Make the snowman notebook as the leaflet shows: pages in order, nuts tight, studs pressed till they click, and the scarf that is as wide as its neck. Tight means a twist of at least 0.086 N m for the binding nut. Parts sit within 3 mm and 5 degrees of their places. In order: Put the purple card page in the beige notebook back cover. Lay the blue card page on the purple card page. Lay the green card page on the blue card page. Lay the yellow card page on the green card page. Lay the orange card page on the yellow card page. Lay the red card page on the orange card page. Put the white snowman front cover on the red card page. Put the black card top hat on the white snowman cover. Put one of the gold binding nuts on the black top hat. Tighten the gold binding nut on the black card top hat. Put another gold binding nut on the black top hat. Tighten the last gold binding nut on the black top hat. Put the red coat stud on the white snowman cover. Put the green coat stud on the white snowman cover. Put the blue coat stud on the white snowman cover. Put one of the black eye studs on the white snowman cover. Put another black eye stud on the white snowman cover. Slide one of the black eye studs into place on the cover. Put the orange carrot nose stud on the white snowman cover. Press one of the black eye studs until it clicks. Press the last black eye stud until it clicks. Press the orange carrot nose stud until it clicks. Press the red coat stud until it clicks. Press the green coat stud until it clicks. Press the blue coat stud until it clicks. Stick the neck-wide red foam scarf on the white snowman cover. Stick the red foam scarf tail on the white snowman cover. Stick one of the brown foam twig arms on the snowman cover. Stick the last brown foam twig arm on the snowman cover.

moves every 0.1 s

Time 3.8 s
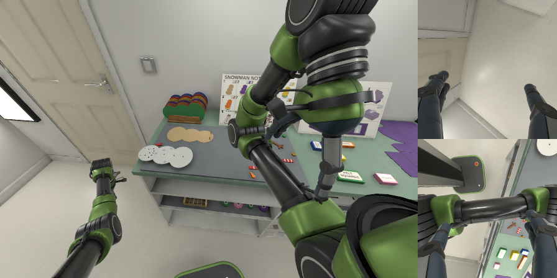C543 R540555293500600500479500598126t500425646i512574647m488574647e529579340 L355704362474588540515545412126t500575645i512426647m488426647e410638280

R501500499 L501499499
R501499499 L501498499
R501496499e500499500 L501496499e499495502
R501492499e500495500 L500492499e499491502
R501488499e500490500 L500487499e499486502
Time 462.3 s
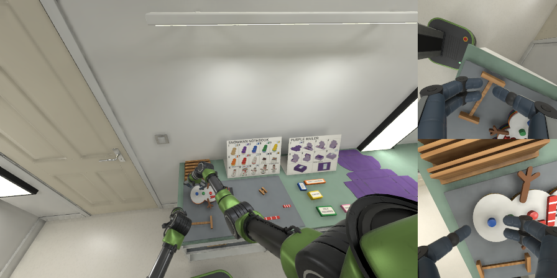C543 R473727370500600500600500497049t500466631i512532632m488533632e529648295 L460726314500600501455499589015t500517630i512485631m488484631e439662217

R428475470500485500500
R433476472500486500500
R446480477500488500500
R460485483500491500500
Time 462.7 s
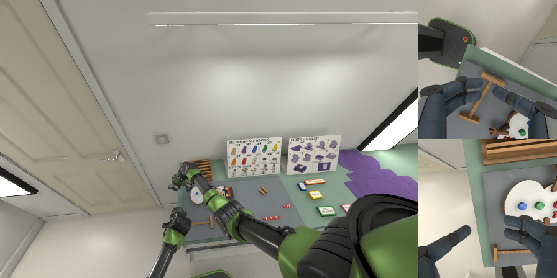C543 R453720362501600501599499511050t500466631i512533632m488533632e519645294 L460726314500600501455499589015t500517630i512485631m488484631e439662217

R477491489
R489495494
hold
hold
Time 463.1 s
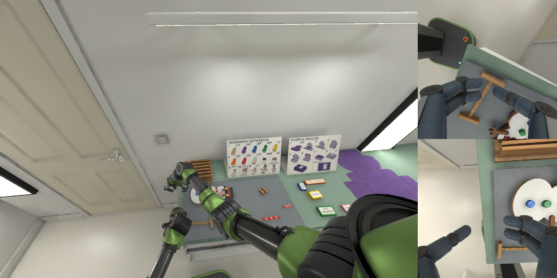C543 R449718361500600501599499514050t500466631i512533632m488533632e516643295 L460726314500600501455499589015t500517630i512485631m488484631e439662217

hold
R501495495t500496506i500505506m500505506 L498497496t500504500i500496500m500496500
R501490488t500495507i500505507 L495493491t500512500i500487500m500488500
R501480476t500496505m500504505 L490487482t500517501i500483501m500483501
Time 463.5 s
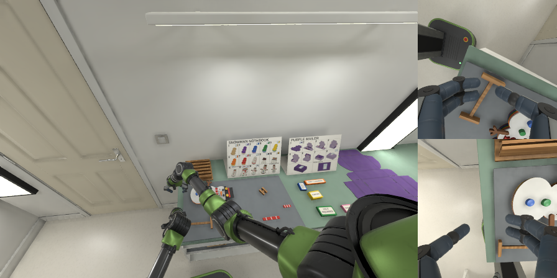C543 R448717359500600501599500514059t500462637i512537638m488537637e517644293 L459725312500600501455499589028t500524630i512478631m488478631e439662215

R502472465i500501502 L485480474
R502465458 L480475467
R502464456 L477471463
R502469463 L476471462
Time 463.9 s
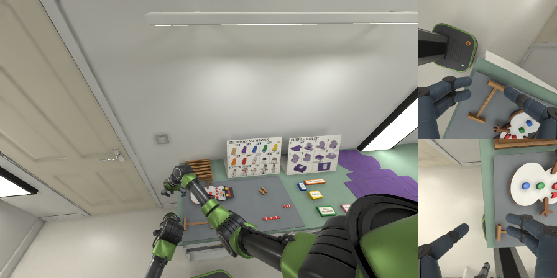C543 R449707347500600501599500514060t500461637i512538639m488538638e521651284 L453717303500600501455499589049t500534631i512468632m488467632e436660206

R502477472499500500500 L478472464
R501487484 L482478472
L488484480
R501498497 L493491488
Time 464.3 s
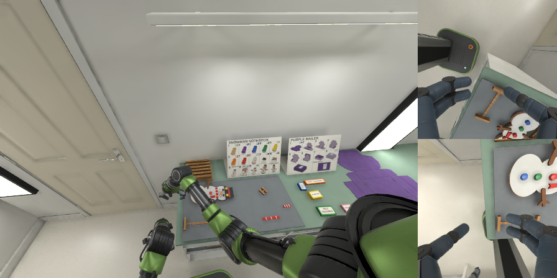C543 R449703342500600500599500514060t500461637i512538639m488538638e523653280 L448711295500600501455499589050t500534631i512468632m488467632e434657196

hold
hold
hold
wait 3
L502500500
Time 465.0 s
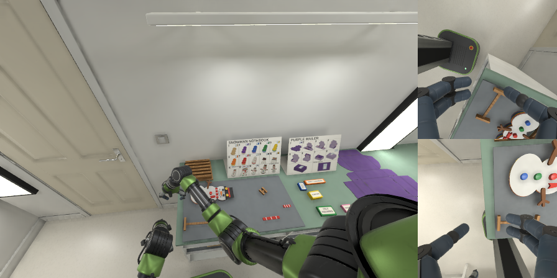C543 R449703342500600500599500514060t500461637i512538639m488538638e523653279 L447710294500600501455499589050t500534631i512468632m488467632e434656194

hold
hold
hold
hold
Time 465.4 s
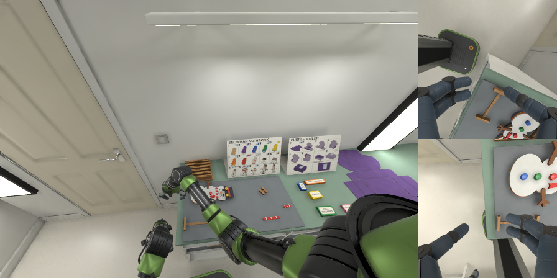C543 R449703342500600500599500514060t500461637i512538639m488538638e523653279 L447710294500600501455499589050t500534631i512468632m488467632e434656194

hold
hold
hold
hold
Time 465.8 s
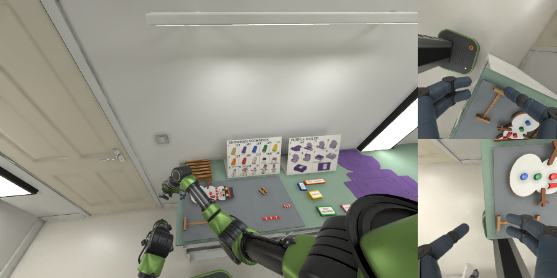C543 R449702342500600500599500514060t500461637i512538639m488538638e523653279 L447710294500600501455499589050t500534631i512468632m488467632e434656194

done
